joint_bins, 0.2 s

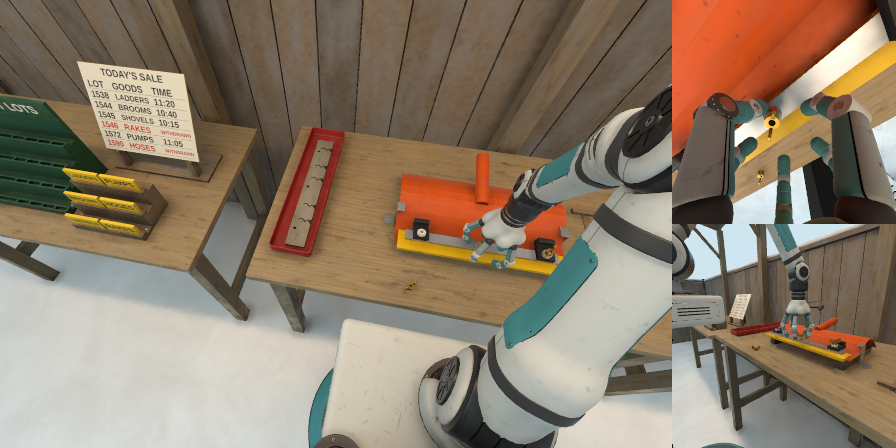R joints 17 24 125 0 32 167, 465 -123 99, 0 0 -100, -100 7 0, 72, tips 0 -44 146, 42 -13 146, 26 35 146, -26 35 147, -42 -13 146. Torso joints 751. Base. Camera 10 200 833, 52 10 -85, 20 -98 0

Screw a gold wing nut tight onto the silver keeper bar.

128 126 130 128 127 128 116 128 128 128 128 128 128 128 128 128 128 128 128 128 128 128 128 128 128 128
